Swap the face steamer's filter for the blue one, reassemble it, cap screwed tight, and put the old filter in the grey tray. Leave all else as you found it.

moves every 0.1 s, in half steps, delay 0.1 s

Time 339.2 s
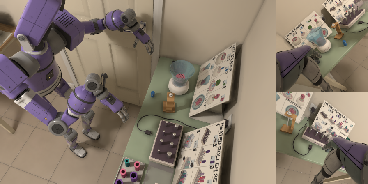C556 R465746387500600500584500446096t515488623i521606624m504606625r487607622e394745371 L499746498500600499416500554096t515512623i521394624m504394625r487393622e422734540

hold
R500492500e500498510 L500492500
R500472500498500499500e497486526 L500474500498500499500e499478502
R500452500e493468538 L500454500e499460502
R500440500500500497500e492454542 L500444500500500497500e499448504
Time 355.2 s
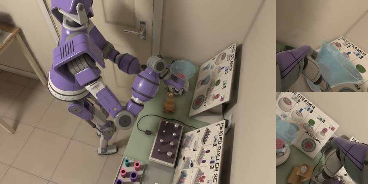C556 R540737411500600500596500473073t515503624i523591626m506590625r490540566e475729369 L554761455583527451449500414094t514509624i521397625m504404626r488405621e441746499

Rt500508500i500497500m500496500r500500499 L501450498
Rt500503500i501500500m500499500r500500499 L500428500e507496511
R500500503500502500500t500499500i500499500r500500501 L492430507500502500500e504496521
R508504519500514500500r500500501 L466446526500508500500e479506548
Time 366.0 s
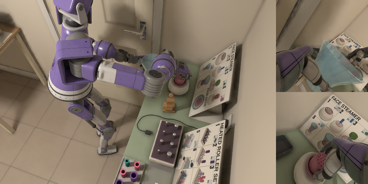C556 R556763454500600501600500500061t515508624i524584626m506585626r490540565e508687389 L513774483561528425422500437091t514507624i520398625m504404626r488405621e396745526

R500500500497608500500
R499500502497608500500e495526601
R496502502499606502500t500502500i500499500m500498500
R496502502499596502500t500506500i500495500m500495500
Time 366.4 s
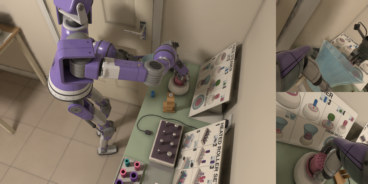C556 R556763454500600501573500432061t515508624i524584626m506585626r490540566e509692407 L513774483561528425422500437091t514507624i520398625m504404626r488405621e397745526

R497502500499584502500m500495500
R499500502497554500500t500505500i500495500m500495500
R499500502500522500500t500504500i499498500m500498499
R499500502500504500500t502517498i499492499m500492498r500500498
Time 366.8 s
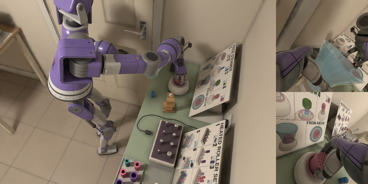C556 R556763454500600500515500401053t515512624i524580626m506580626r490540566e506696424 L513774483561528425422500437091t514507624i520398625m504404626r488405621e397745526

R500500500t503529494i498485498m500486496r500500497
Rt503530493m500486496
Rt502528494i499484497m500485496r500500497
R500500500500498500500t502526495i499485498m500486497r500500497
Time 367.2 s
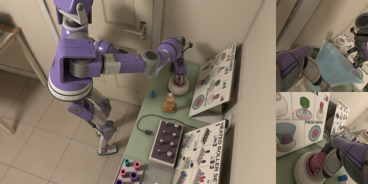C556 R556764454500600500513500401049t515515624i524580626m506579625r490540564e506696424 L513774483560528425422500437091t514507624i520398625m504404626r488405621e397745526

R500500500500478500500t502528494i499484498m500485497
R500498500500450500500t502527494i498485498m500486497r500500497e516486446
R501498498500424500500t502525495i498486498m500487497
R501500498500408500500t502524496i498487498m500488497r500501497
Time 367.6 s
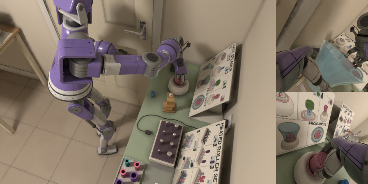C556 R556763454500600500523500403049t515515624i524579626m506579625r490540561e507695419 L513774483560528425422500437091t514507624i520398625m504404626r488405621e397745526

R500500500500400500500t502523496i499488498e511474406
R500500500500396500500t502522496m500489497r500501498
R500500500500398500500r500501498
R500500500502398501500e495472414
